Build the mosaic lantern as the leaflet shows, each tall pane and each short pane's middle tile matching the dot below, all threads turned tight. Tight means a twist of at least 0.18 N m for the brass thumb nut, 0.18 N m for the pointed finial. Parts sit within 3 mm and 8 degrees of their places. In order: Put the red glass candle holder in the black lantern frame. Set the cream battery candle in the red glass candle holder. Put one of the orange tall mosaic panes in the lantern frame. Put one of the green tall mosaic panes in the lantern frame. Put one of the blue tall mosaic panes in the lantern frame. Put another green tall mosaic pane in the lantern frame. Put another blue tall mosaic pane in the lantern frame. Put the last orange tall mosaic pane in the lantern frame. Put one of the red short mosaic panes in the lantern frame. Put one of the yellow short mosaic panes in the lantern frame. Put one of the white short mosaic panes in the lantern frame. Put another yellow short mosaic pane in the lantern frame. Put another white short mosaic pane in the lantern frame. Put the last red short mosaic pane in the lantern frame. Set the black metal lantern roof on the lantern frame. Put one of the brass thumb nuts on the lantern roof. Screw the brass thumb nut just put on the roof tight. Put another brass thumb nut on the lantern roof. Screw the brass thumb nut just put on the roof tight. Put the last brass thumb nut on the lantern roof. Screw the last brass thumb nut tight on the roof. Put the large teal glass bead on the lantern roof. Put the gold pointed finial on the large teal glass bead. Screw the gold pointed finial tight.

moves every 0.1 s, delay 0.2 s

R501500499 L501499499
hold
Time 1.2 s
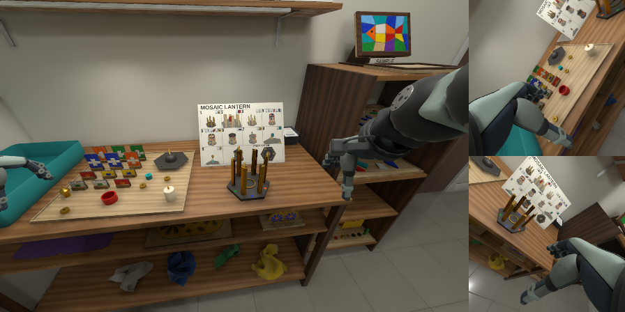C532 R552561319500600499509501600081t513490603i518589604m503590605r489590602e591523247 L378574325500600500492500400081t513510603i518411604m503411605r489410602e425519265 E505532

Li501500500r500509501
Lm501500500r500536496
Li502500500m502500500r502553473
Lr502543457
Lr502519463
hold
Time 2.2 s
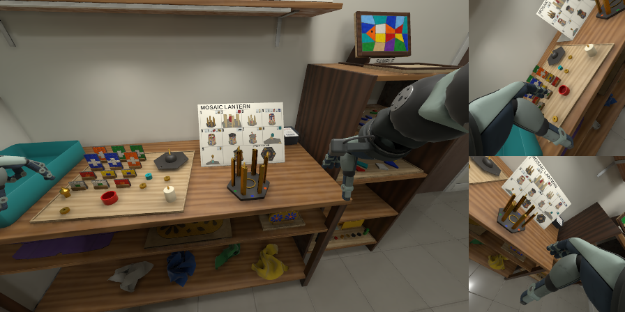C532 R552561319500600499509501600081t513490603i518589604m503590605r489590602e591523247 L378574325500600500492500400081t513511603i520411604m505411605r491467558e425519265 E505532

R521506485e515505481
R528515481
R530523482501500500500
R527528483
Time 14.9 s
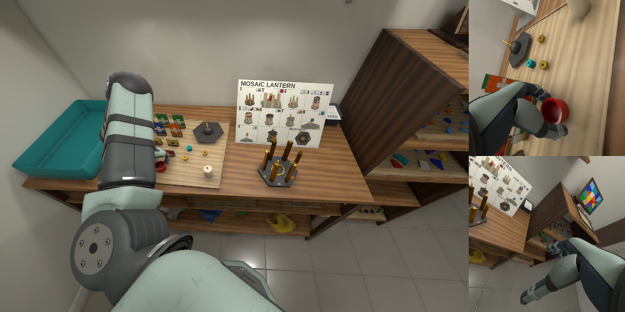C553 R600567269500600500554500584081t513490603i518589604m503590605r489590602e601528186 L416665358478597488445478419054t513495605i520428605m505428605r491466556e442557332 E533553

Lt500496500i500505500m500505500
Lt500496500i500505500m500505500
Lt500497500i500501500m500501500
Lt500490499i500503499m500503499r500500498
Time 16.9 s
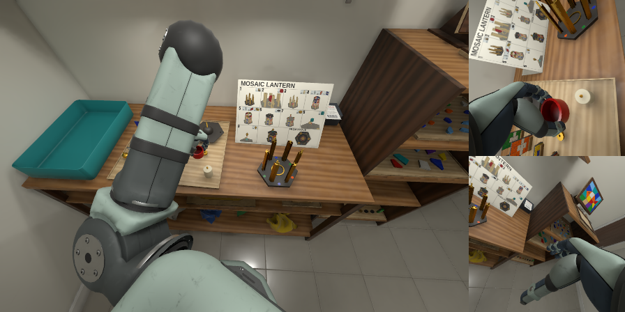C553 R600567269500600500554500584081t513490603i518589604m503590605r489590602e601528186 L470633357476597491434477429043t513490604i520434605m505434605r491465548e487530312 E533553

L555476498500505500500e514484469
L556480498500505499500e498480475
L556483498500505499500e493484483
L558489498500505500500e497492491
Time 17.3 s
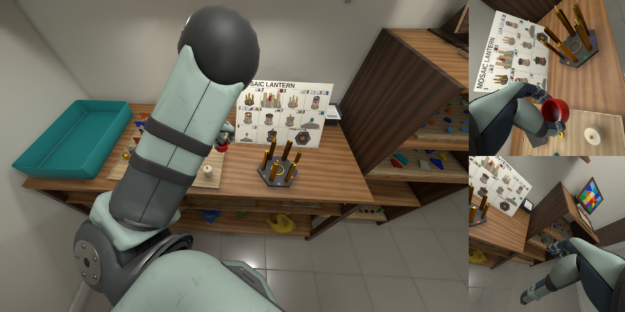C553 R600567269500600500554500584081t513490603i518589604m503590605r489590602e600528186 L494623356476597492429477433043t513490604i520434605m505434605r491464547e493522299 E533553

L558495498500505500500e502499498
L555497499500504499500e506505502
L551499499500504499500e507508504
L546499498501504499500e508509505
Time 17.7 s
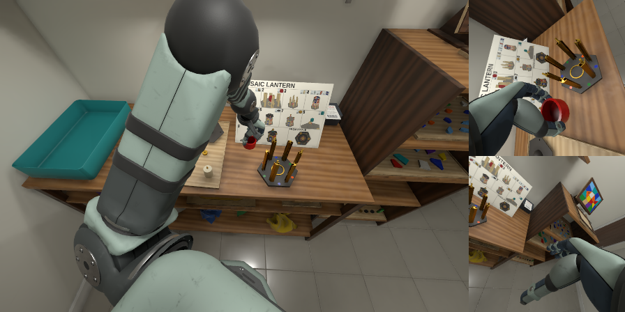C553 R600567269500600500554500584081t513490603i518589604m503590605r489590602e600528186 L520620356475597494424477439043t513490604i520434605m505434605r491464547e494521296 E533553

L542499498501504499500e510511505
L540500498500504500500e509513508
L538501498500503500500e510515508
L527505499
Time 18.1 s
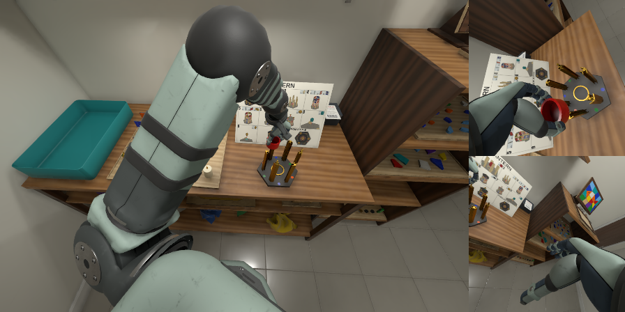C553 R600567269500600500554500584081t513490603i518589604m503590605r489590602e600528186 L540620355475597495421477444043t513490604i520434605m505434605r491464547e498525298 E533553

L514509499500501499500
L504506499
hold
hold
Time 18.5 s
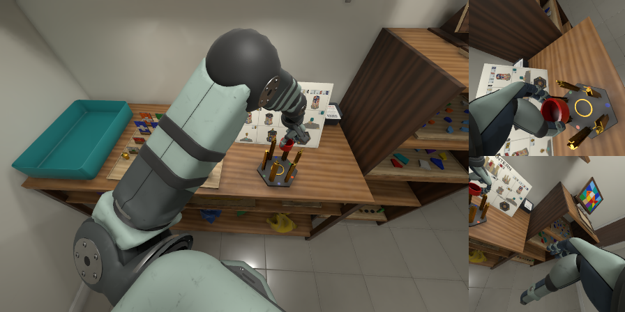C553 R599567269500600500554500584081t513490603i518589604m503590605r489590602e600528185 L549623355475597496420477445043t513490604i520434605m505434605r491464547e501530300 E533553

hold
hold
hold
hold
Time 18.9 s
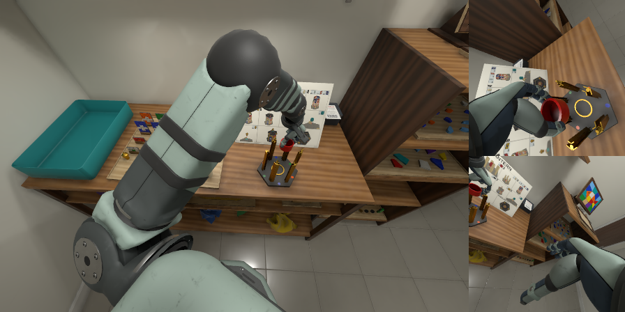C553 R600567269500600500554500584081t513490603i518589604m503590605r489590602e600528186 L549623355475597496420477445043t513490604i520434605m505434605r491464547e501530300 E533553

L498500500
L497500501
hold
L498499500
hold
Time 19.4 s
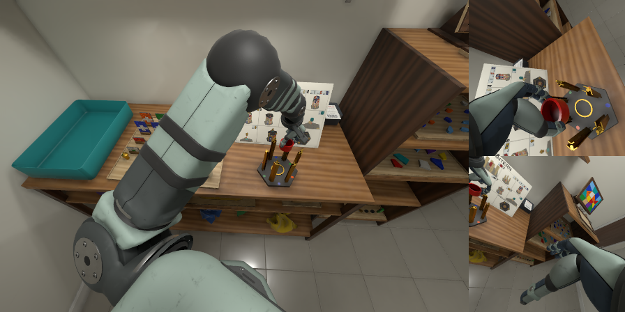C553 R600567269500600500554500584081t513490603i518589604m503590605r489590602e600528186 L548623355476597496420477445043t513490604i520434605m505434605r491464547e501530300 E533553

hold
L499507498501501501500e502504504
L500517497e503509508
L500526498501500501500e505515510
L499531500
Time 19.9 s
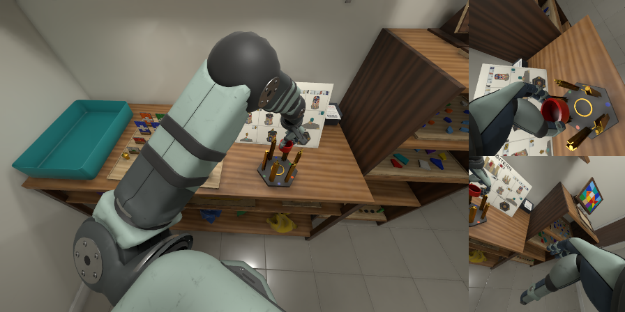C553 R600567269500600500554500584081t513490603i518589604m503590605r489590602e600528186 L549627355475597497419477446043t513490604i520434605m505434605r491464547e502531302 E533553

L498534499
L498534499
L498534499
L499533500
